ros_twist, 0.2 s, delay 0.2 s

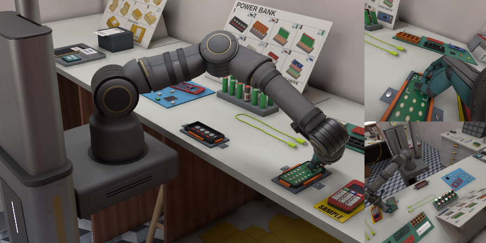R 433 -321 12, 3 49 -87, 100 -7 0, 0, tips 15 30 91, 16 46 92, 5 37 58. Base. Camera -480 -923 640, 56 70 -44, 78 -63 0

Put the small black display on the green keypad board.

twist: {linear: {x: 0.000, y: 0.000, z: 0.000}, angular: {x: 0.00, y: 0.00, z: 0.00}}
gripper: {position: 0.005}
thumb: {thumb_x: 0.000, thumb_y: -0.003, thumb_z: 0.000}
index: {index_x: -0.005, index_y: 0.018, index_z: -0.001}
middle: {middle_x: 0.000, middle_y: 0.000, middle_z: 0.016}
cmd_vel: {linear: {x: 0.000, y: 0.000}, angular: {z: 0.00}}
